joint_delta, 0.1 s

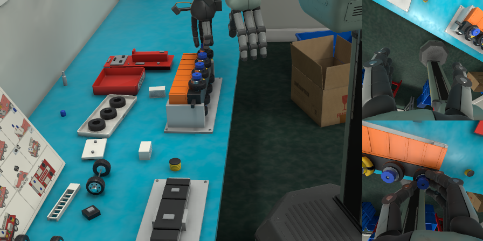R joints 128 37 -126 132 -62 14 -86, 403 -175 160, 0 0 -100, -8 -100 0, 23, tips 0 -20 145, 23 14 146, 0 21 147, -23 13 146. L joints -27 137 50 124 -74 39 -109, 421 243 318, 0 0 -100, 0 -100 0, 126, tips 0 76 145, 23 -74 147, 0 -74 147, -23 -74 147. Torso joints 689. Base. Camera 826 1428 808, -17 -86 -49, -97 24 -7

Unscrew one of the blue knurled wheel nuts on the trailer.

R493506513504488497226485t500504499i500500500m500494498r500500500 L501500500500499501500500 B500500500
